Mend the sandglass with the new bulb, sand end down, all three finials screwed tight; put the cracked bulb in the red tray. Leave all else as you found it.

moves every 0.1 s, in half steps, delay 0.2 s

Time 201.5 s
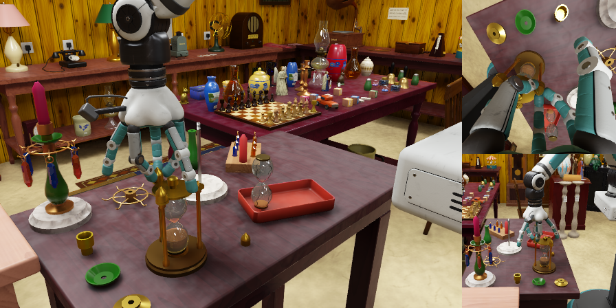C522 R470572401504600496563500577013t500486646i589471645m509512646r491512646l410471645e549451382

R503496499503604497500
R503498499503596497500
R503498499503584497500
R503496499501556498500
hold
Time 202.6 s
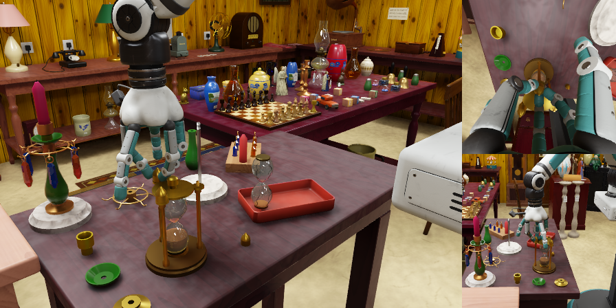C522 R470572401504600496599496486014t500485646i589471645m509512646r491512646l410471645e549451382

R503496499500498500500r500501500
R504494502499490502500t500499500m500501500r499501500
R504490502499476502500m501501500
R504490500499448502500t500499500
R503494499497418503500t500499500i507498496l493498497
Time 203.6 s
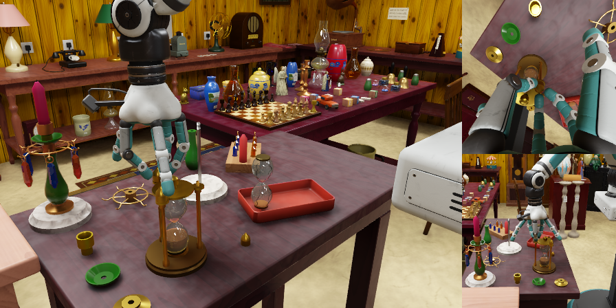C522 R470571401504600496567501574020t500482647i604466636m511515647r490515646l396466637e550450382

R502498501497400503500
R502498501496400505500l496499497
R504498500496398505500l496499496
R504498500496398505500i501500499l496499496
R503498499496400505500
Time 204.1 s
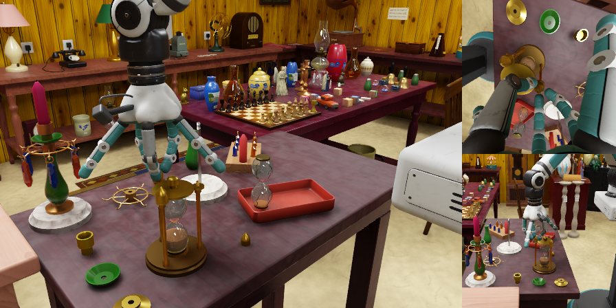C522 R471571401504600496476505597021t500482647i612463630m511515647r489515646l391465633e550450382

R502498501496400505500
R502498501496398505500
R503498499497398503500
R503498499497398503500
R503496499496398505500
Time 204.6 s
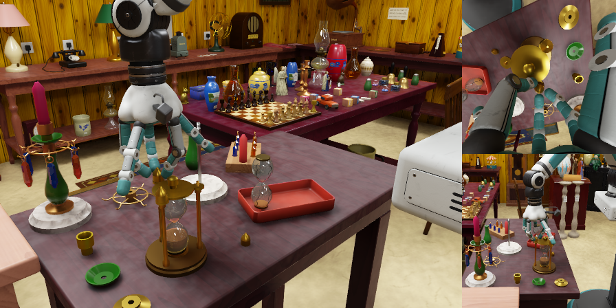C522 R471571401504600496406505535021t500482647i613464629m511515647r489515646l391465632e550451382

R502496501496400505500
R504498502496400505500
R504498500496398505500
R503498499496398505500
R503498499496400505500
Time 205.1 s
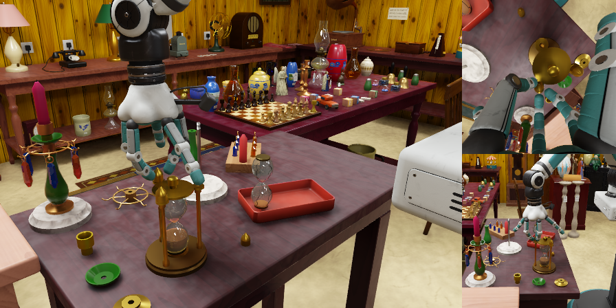C522 R471571402504600495418501442021t500482647i613464629m511515647r489515646l391465632e550451382

R503498499496400505500
R503498499496398505500
R503498499496398505500
R504498500496400505500
R504496500496400505500
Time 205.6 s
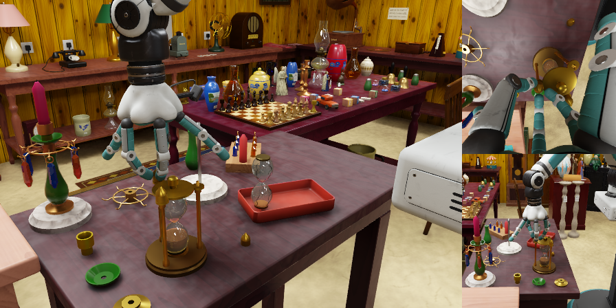C522 R470571401505600495502495400021t500482647i613464629m511515647r489515646l391465632e549451382

R502496501496398505500
R502498501496398505500
R503500499496410505500
R503502499496436505500
R504504500498462504500
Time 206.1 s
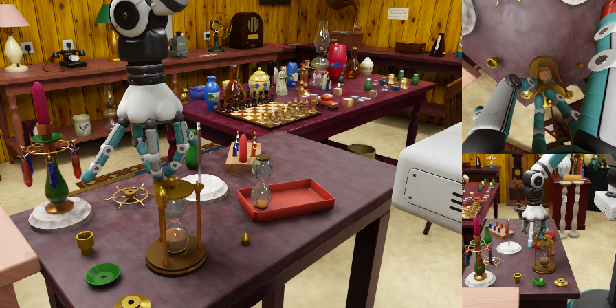C522 R470571401505600495581493442021t500482647i613464629m511515647r489515646l391465632e549451382

hold
R503498499500496500500
hold
hold
R502498501500502500500t500503500m499497500r501498500
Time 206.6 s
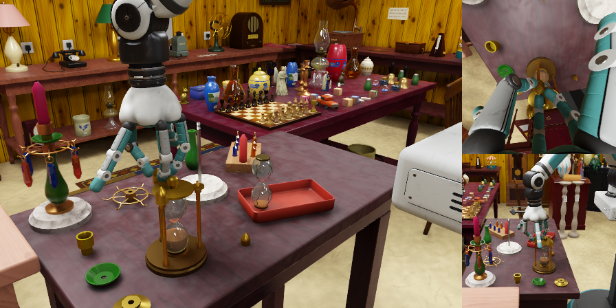C522 R471572401505600495590494458021t500482647i613464629m511515647r489515646l391465632e549451382

Rt500505500m497496500r502496500
R503498499500502500500t500505500m497496500
R504498500500504500500t500501500m497495500r503496500
Rt500504498m498497498r502498499l497499497
R503498499500506500500t500510494i496501504m495494495r504494496l499499499
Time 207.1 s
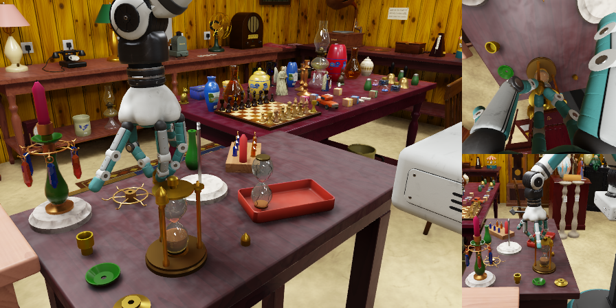C522 R470572402505600495589494456015t500484648i613464629m509512648r491513647l391465632e549451382

R503498499503526499500t500515491i494502505m493491492r507491493l502501502
R503498499503552499500t500515491i494502505m492490493r507491493l505501504
R503498499503578497500i494502505m492490493r507490493l507502505
R504498500504596495500i494502505l506502505
R503498499504602495500i494502505l506502504
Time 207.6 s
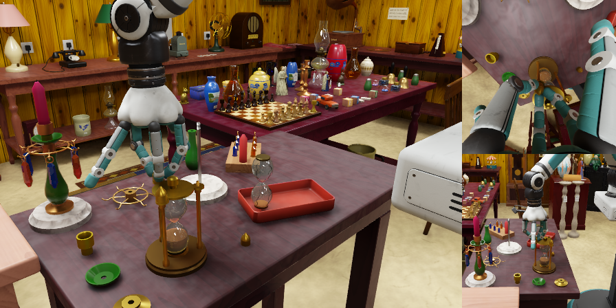C522 R470572401504600495567493426013t500486646i606465634m509511646r492512646l395466636e549451382

R503498499504604495500i494502504l506502504
R503498499504604495500i494502504l504501502
R503498499504604495500i494502504l504501502
R503498499504604495500i494502504r506490494l504502502
R503498499505602494500l505502503
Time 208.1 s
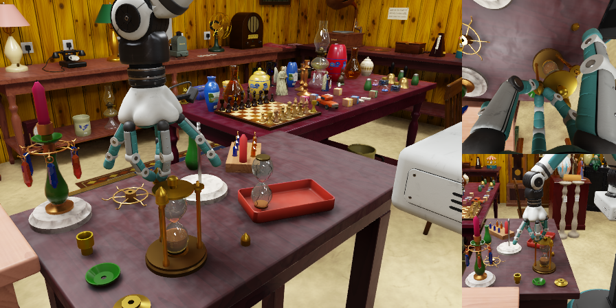C522 R470572401504600495474496403013t500486646i598468641m509511646r492512646l403468641e549451382

R503500499505602494500i498501501l505502503
R504500500504604495500
R504500500504604495500
R504500500504604495500i499500500l502500501
R504500500504604495500
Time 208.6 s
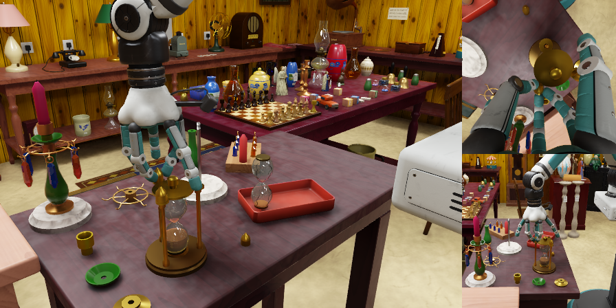C522 R470572401505600495405503468013t500486646i594470643m509511646r492512646l409470644e549451382

R504500500504604495500i498500501l501500500
R504500500504604495500i497501501
R504500500505604494500
R504500500503604493500l501501500
R504500500504604495500
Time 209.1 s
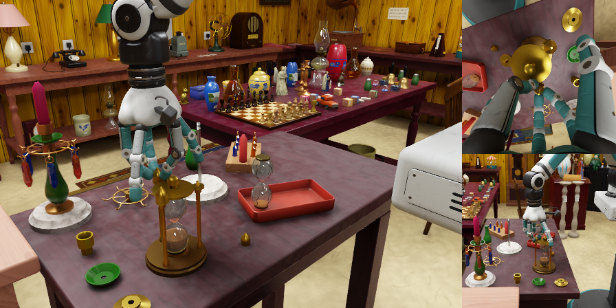C522 R470572401504600496422506562013t500486646i590471645m509511646r492512646l410471645e549451382

R504500500504604495500
R504500500504604495500
R504500500504604495500
R504500500504602495500
R503502499504604495500
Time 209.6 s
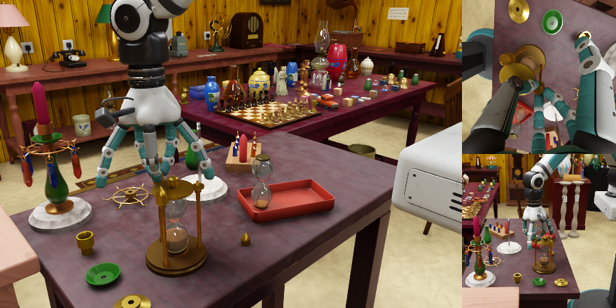C522 R470572402505600495510504599013t500486646i590471645m509511646r492511646l411471645e549451382

R503502499504604495500
R505500498504604495500
R504502500504604495500
R503502499504604495500
R503500499504596495500
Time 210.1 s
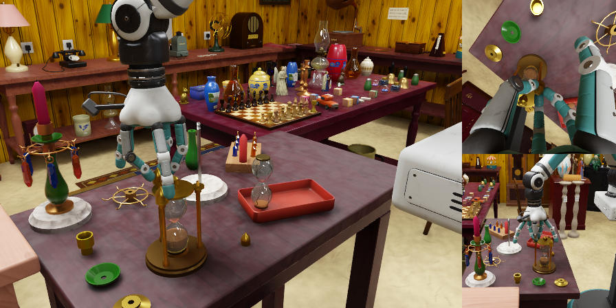C522 R470572402504600495589498546013t500486646i590471645m509511646r491512646l411471645e549451382

R503502499504582495500
R503502499503554497500
R503502499501522498500
Ri499500500m492491494r505489493
hold
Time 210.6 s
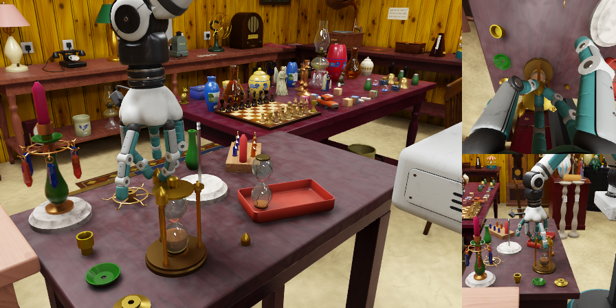C522 R470572402505600495599494485013t500486646i590471645m509511646r492512646l411471645e549452382

R503498499500500500500
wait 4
R503498499
hold
hold
hold
R504500500t500508496m494495496r503492496
R504502500499498502500t500501499m499499499r500499499
Rt500499500m500501500r500501500
R503500499500496500500m501501500r500501500
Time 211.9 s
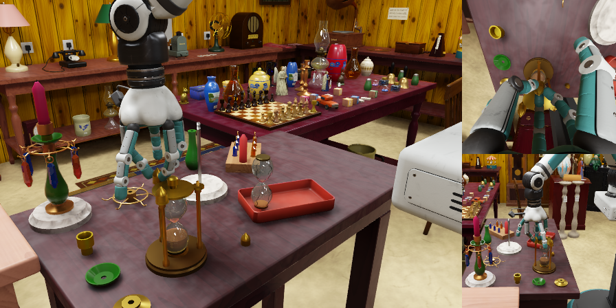C522 R470572402505600495599495486014t500485647i589471645m509512647r492512646l411471645e549451382

R503496499500486500500t500500499r499501500
R503490499499470502500t500499500m501501500r499501500
R503490499497438503500t500498500i503499499m501502500r498502500l497499499
R503494499496410505500r499501500
R502498501495398506500i511496494l488496493
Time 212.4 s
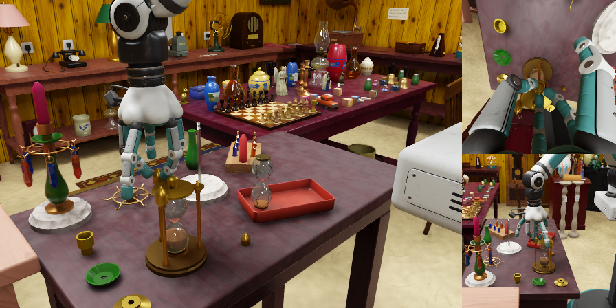C522 R470571401505600495599496513018t500483646i589471645m511513647r490514646l411471645e549451382

R502498501495396506500i513496492m500501500r499500500l485495491
R504498502496396505500i513496492l485495490
R504498500496396505500i511497492l487496491
R503498499496396505500i509497494l492497493
R503496499495396506500i507498494
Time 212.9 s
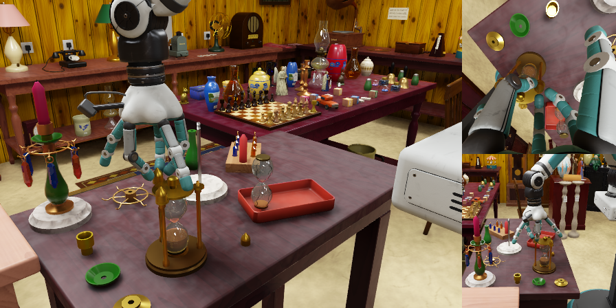C522 R470571401505600495544502590021t500482647i605466636m511515647r489515646l393466634e549451382

R503496499493396506500i505498496l497499497
R504498502496400505500
R502504501497426503500
R503506499497454501500
R503502499499478502500
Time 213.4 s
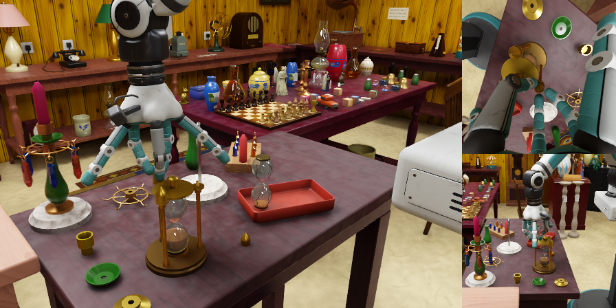C522 R470571401505600495457507590021t500482647i613463629m511515647r489515646l388464629e549451382

hold
hold
hold
Rt500502500m499499500r501499500
R502498501500502500500t500505500m497496500r503497500
hold
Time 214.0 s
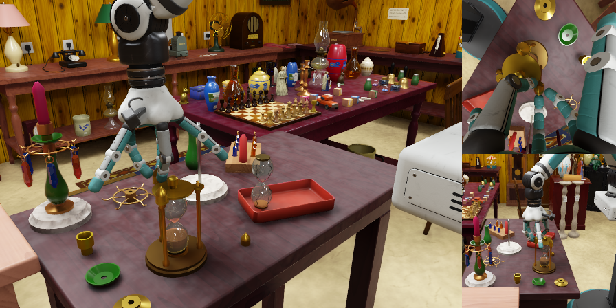C522 R470572401505600495448507585020t500482647i613463629m511515647r489515646l388464629e549451382

R504498500500502500500m497496500r503496500
R504498500500502500500t500503498m498498498r501498499
R503500499500504500500t500508495i498501502m495494495r504494496l503501503
R503500499501518498500t500513492i495502505m492490493r506490493l506502505
R504500500503534499500t500514492i493503506m492490493r507490493
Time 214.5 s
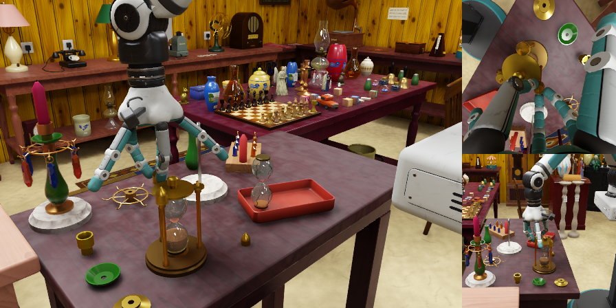C522 R470572401505600495450507586015t500485647i612463630m509512647r491513647l388464630e549451382

R504500500503550499500i493502506l506502505
R503500499503560497500i494502505l506502505
R502502501502558496500i494502505r504489494l506502504
R503502499501548498500l506502504
R504502500503528499500l506502504
